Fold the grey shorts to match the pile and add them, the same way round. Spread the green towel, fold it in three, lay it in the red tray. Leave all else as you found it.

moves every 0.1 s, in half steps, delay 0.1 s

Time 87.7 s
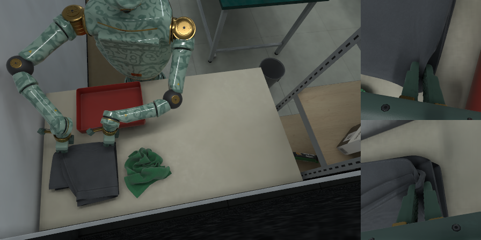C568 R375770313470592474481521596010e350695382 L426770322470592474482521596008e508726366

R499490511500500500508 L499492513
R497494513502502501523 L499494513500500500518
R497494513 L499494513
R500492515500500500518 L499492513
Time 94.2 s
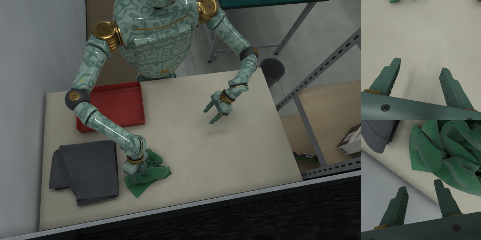C568 R469754279497590456554538575042e413696347 L551740351452581466468520593062e605722430

R496512478495528481500 L530490513496500507500
R497514480497526480500 L531492515496500507500
R497516480497526480500 L531492515496500507503
R497516480495526481500 L531492515496500507500
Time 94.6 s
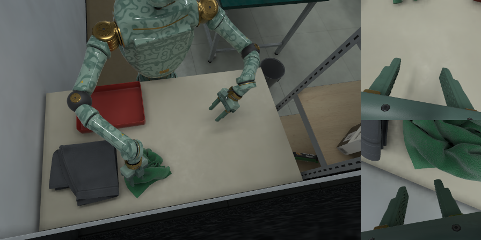C568 R469757275501589454570532563042e414700347 L557738353448577463467521592062e608723436

R497520480495526481497 L531490515496500507500
R497520480495524481500 L529492515496500507500
R497520480495524481500 L531492515495500505503
R497522482495526481500 L529492515494500508500
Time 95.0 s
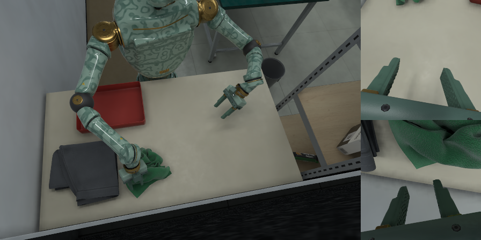C568 R468762270505587451586521546039e414705348 L564737357444573460465523591068e611723443

R499524482497526480500 L529490515494500508500
R499524482497524480500 L529492515494500508500
R497524482497524480500 L529492515494500508500
R497524482495524481500 L529492517496500507500
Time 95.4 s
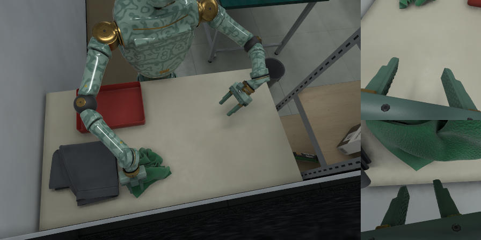C568 R468767266508585448595510530039e416710348 L570735359441568458464525590068e613723449

R500524484495522481500 L525490516496500507503
R499516490497514488500 L515494511
L505498503
hold
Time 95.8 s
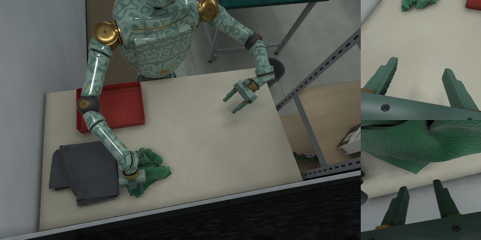C568 R468772263510583445599498515039e418714349 L575734362438564455463526589071e614723454

hold
L501500502498500501500
hold
hold
hold
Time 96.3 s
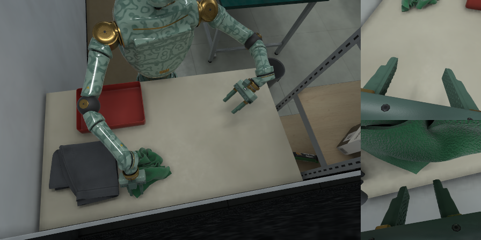C568 R468772263510583445599498516039e418714349 L575734362438564455463526589071e614724455

R501512502499502498500
R501524504
R502528506501502498500
R502522506501502498500
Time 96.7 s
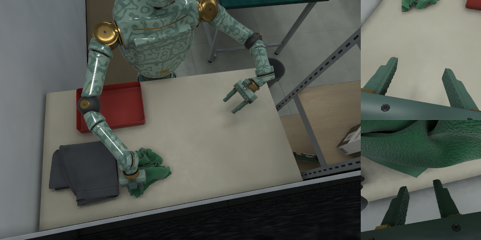C568 R468774263510583445599498515039e418715350 L575734362438564455463527589071e614723455

R499520504
R499516502499502498500
R500514500
R501512502
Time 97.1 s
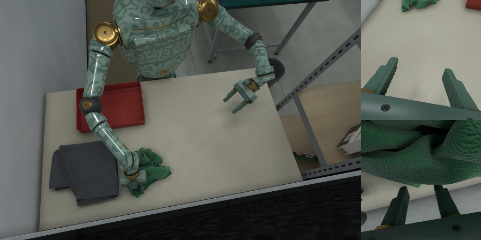C568 R468779264511583445599496513039e419718350 L575734362438564455463527589071e614723455

R501510502
R500506500
R500502500
hold
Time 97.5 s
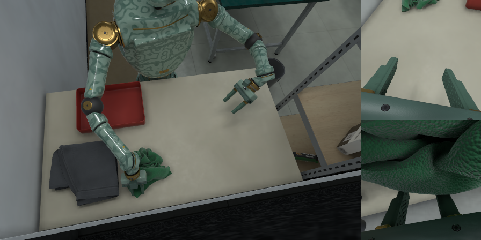C568 R468781264511583445599496513039e420719350 L575734362438564455463527589071e614723455

hold
hold
R498502501500500500496
hold
hold
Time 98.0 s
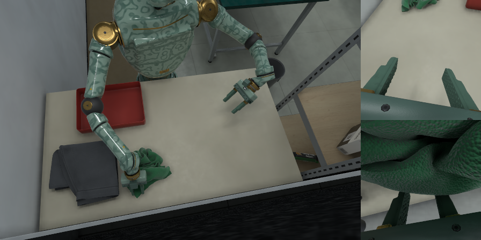C568 R468781264511583445599496513035e420719350 L575734362438564455463527589071e614723455

hold
R500500500500500500495
hold
R501500502500500500495
hold
